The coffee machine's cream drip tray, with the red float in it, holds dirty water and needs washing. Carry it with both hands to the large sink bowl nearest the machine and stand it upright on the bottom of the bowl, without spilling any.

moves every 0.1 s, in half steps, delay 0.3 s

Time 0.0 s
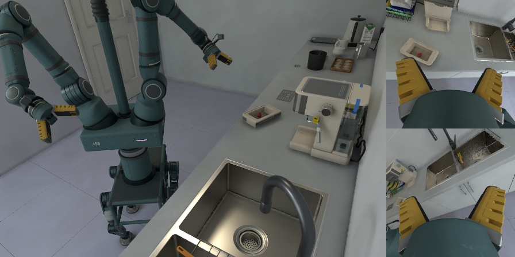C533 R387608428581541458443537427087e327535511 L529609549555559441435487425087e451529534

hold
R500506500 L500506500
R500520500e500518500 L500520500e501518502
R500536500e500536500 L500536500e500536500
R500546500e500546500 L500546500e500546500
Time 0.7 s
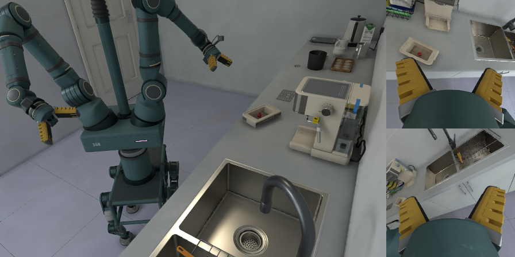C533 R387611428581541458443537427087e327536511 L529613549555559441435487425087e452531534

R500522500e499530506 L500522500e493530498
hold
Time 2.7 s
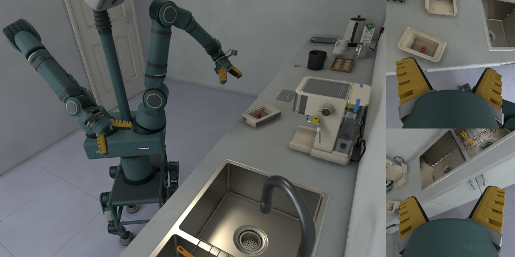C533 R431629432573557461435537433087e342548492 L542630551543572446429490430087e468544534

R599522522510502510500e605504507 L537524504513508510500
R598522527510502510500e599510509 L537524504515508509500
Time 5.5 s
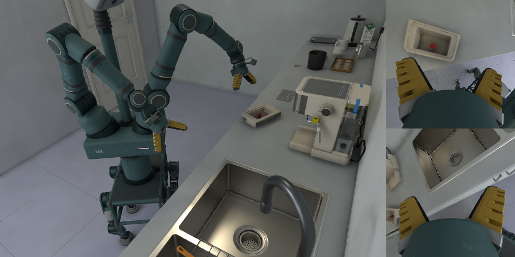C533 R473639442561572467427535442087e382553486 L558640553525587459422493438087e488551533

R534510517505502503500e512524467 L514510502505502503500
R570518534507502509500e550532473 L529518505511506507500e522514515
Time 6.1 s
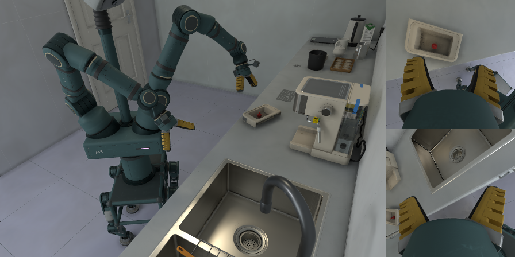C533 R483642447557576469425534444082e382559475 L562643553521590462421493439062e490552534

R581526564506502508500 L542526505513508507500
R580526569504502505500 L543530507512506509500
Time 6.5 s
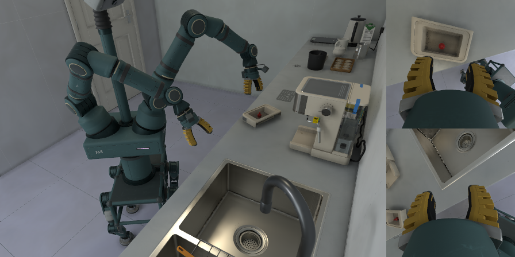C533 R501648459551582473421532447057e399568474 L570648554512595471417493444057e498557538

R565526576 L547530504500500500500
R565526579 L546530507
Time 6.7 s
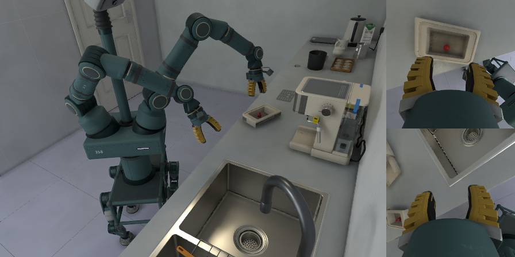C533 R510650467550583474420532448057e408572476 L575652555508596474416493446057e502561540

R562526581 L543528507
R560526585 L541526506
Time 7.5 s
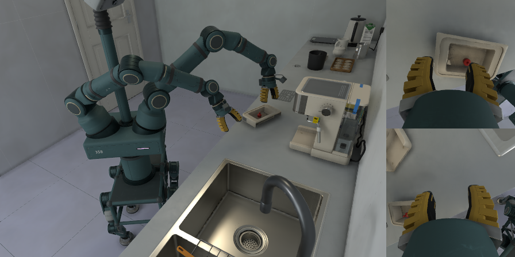C533 R536662501549583474420531448057e434588497 L592663557508596474416492446057e517576545

R510504513
R504502505
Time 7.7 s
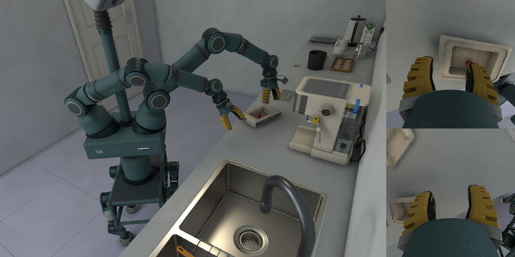C533 R540664507549583474420531448057e438593502 L594664557508596474416492446057e519578545

hold
hold
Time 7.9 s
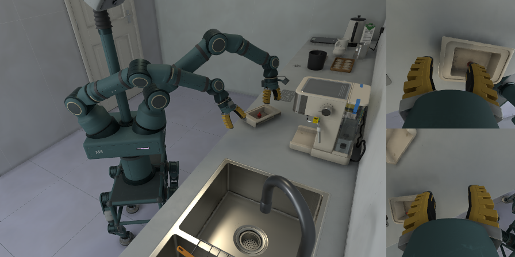C533 R542664510550583474420532448057e439596505 L595665558508596474416492446057e520580545

R500500500 L501506502
L502514503
L502524503
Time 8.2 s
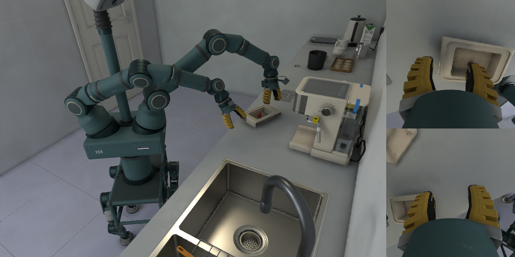C533 R542664510550583474420532448057e440596505 L595664558508596474416493446057e520580545

R500502500 L501532502
L501534502
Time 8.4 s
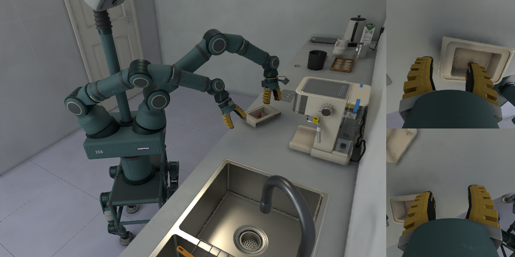C533 R542664510550583474421532448057e440596505 L595665558508596474416493446057e520580545

R500504500 L501534502500500500488
R501504502 L501530502
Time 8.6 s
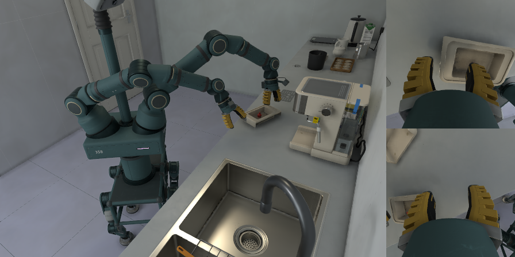C533 R542664510550583474421532448057e440596505 L596667558508596474416493446057e521581546

R501504502 L503526500500500500484
L502518499
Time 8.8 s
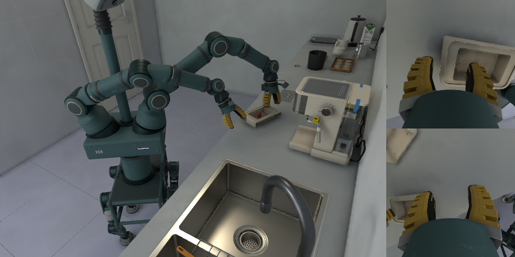C533 R542665510550583474421532448057e440596505 L596671558508596474416493446057e522583546

R500502500 L500512500500500500468
R500504500
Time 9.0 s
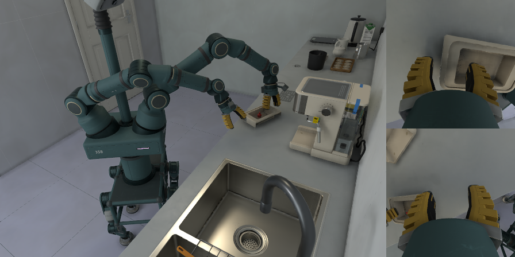C533 R542665510550583474421532448057e440596505 L596674558508596474416492446057e523585547

R500504500 L500502500
Le496498514
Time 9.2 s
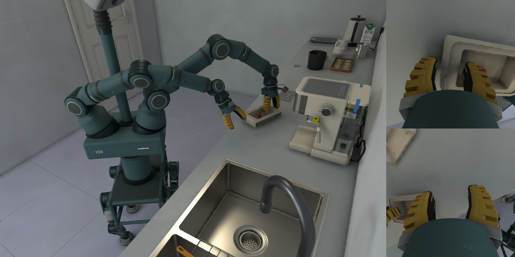C533 R542665510550583474421532448057e440597505 L596677558508596474416492446043e524586547

Le493500526
Le491500530
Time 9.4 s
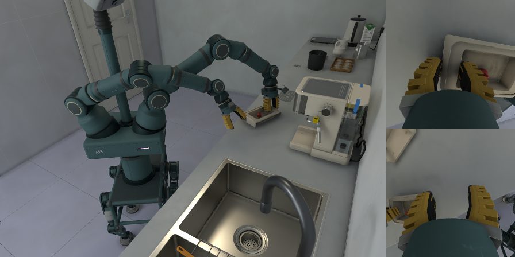C533 R542666510550583474421532448057e440597505 L596677558508596474416492446030e524586547

Le491502530
Le491504530
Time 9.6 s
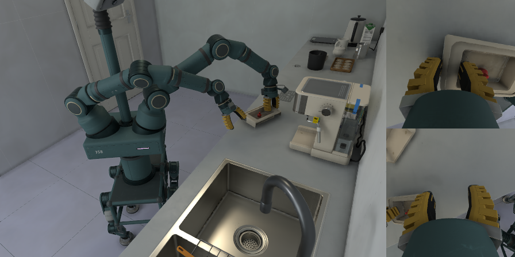C533 R542666510550583474421532448057e440597506 L596677558508596474416493446030e524586548

Le491506530
Le489506531
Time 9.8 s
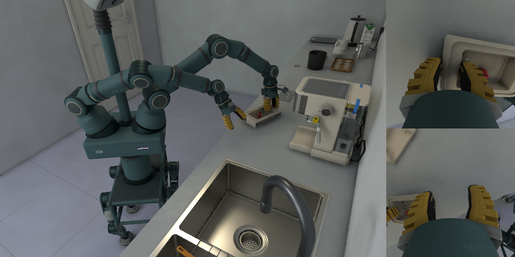C533 R542666510550583474421532448057e440597505 L596677558508596475416493446030e523586551

Le491506530
R501502502 L500502500500500497500
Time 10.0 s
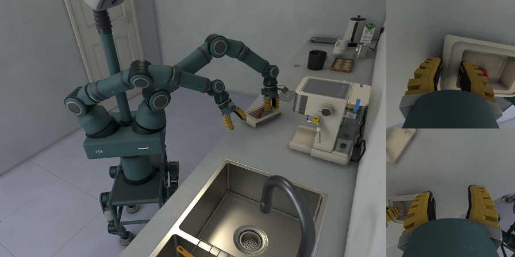C533 R542666510550583474421532448057e440597505 L596677558508596475416493446030e522586554

R501504502 L499502498502500496500
R501504502501500502500 L495502494
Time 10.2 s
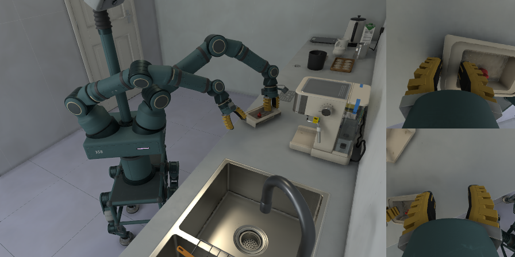C533 R542666510550583474421532448057e440597505 L596677558508596475416493446030e521587557

R502504499 L493502491
R502504499 L490502487
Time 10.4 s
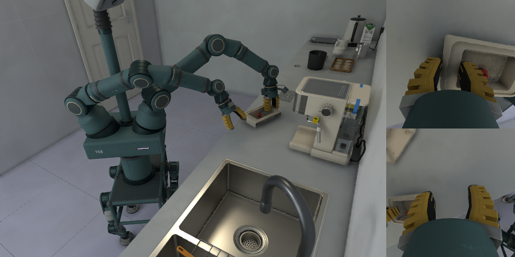C533 R542666510550583474421532448057e440597506 L596677558508596475416493446030e520587559

R500504500 L488502484
R501504502 L484502480
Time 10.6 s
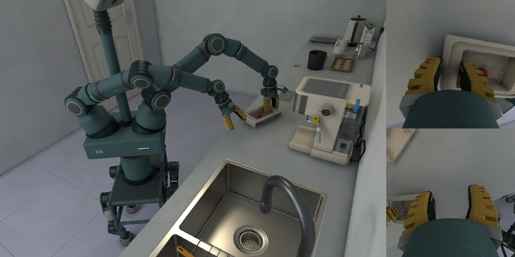C533 R542666511550583474420532448057e440597506 L596677558510596475416495446030e520586559

R501504502 L481502476
R500504500 L480502475
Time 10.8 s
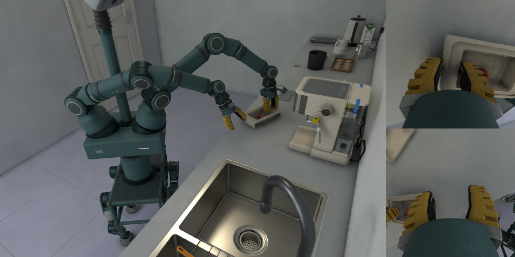C533 R542667510549583475420531448057e441598505 L595677557510596476416495446031e519585558

R500504500 L476500470
L474500467
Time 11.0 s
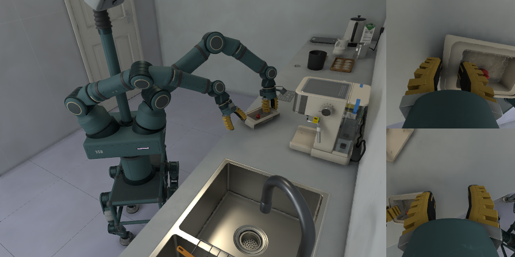C533 R542667511549583475420531448057e441598506 L593677555510596475416495446031e518583558

R501504502 L473500463
L473500463
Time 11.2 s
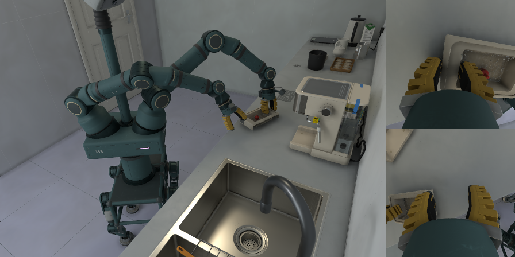C533 R542668511549583475420531448057e441598506 L591677552510596475416495446031e517581556

R500504500 L472500464
L473500465
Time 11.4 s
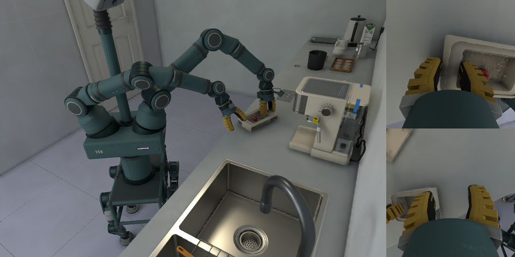C533 R542668511549583475420531448057e441598506 L588677549510596476416495446031e516579555

R500502500 L475500469
L478500472
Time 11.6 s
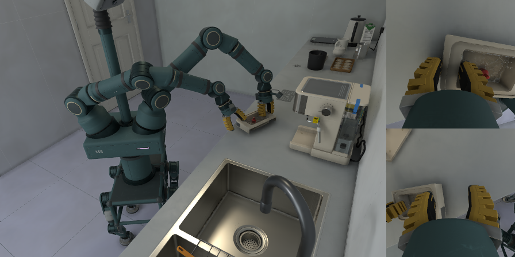C533 R542668511549583475420531448057e441599506 L585677545510596476416495446031e515577553

L480500475
R500508500 L483500478
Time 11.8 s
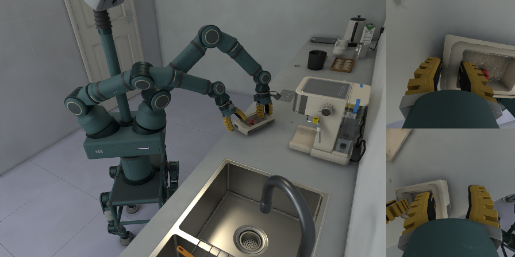C533 R542669511549583475420531448057e441599506 L582677541510596476416495446030e514574551

R500520500 L485500481
R500530500 L488500484
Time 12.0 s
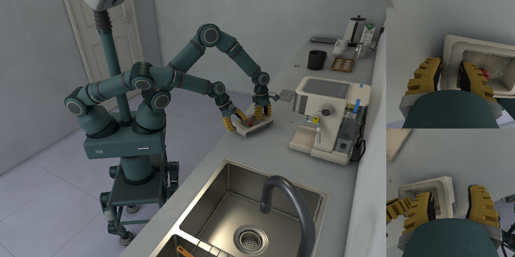C533 R543669511549583475420531448057e441599506 L580677538510596476416495446031e513573549

R500534500502500499488 L490500487
R500528500 L494500492e497498505
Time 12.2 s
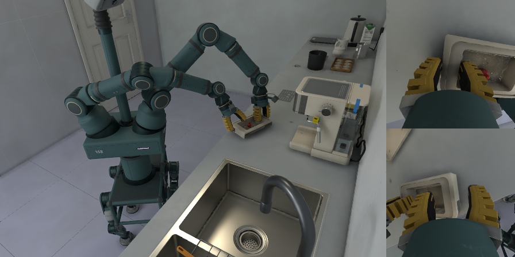C533 R543669511549583475420532448057e441599506 L578677536510596476416495446030e512571548

R500520500500500500500 L496500495e497500510
R500510500 Le498500507
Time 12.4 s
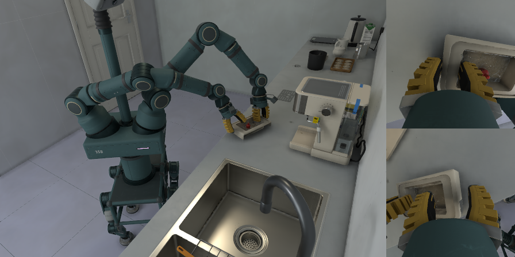C533 R543672511549583475420531448057e442601506 L576677534510596476416495446030e512570547

L499500498
hold
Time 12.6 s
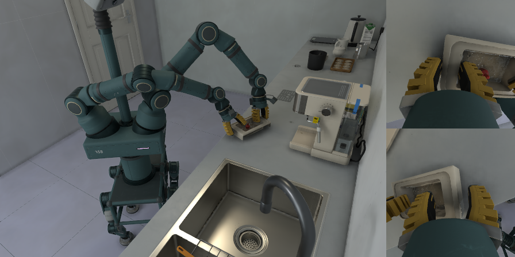C533 R543676511550583475420532449057e442602506 L576677533510597476416495446030e511570547

R500500500500500500476
hold
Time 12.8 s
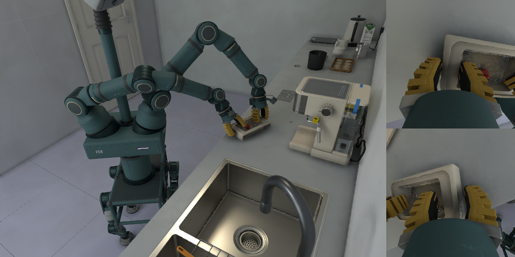C533 R543677511550583475420532449047e443603506 L576677533510596476416495446030e511570548

hold
hold
